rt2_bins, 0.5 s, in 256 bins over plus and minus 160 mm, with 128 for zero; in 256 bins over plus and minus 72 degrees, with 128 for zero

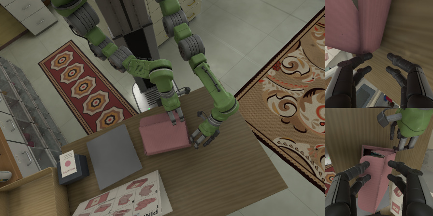R 594 14 1056, 34 0 -94, 94 0 34, 41, tips 18 -28 146, 18 29 147, -18 29 146, -18 -28 147. L 728 75 938, 27 -54 -80, -1 83 -56, 32, tips 19 26 147, 18 -22 146, -18 -26 147, -18 26 147. Base. Camera 837 -43 1771, -39 2 -92, 37 92 -13

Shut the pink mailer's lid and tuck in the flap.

0 130 125 119 128 121 130 225 128 139 125 128 112 123 128 112 124 128 144 124 118 123 128 128 128 128 177 128 128 128 128 126 128 128 128 128 128 128 128 128 128 128
